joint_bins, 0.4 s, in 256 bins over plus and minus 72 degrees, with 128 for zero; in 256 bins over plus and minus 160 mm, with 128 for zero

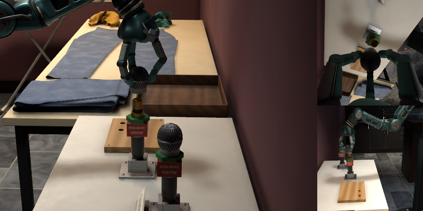R joints 13 29 87 -11 -77 -164, 576 -136 243, 0 0 -100, -86 51 0, 45, tips 0 -30 152, 27 16 152, -27 16 152. Torso joints 842. Base. Camera 157 -1304 605, 35 87 -33, 93 -37 1

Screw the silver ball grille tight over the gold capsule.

133 127 129 131 129 124 52 128 128 128 128 128 128 128 128 128 128 128 128 128
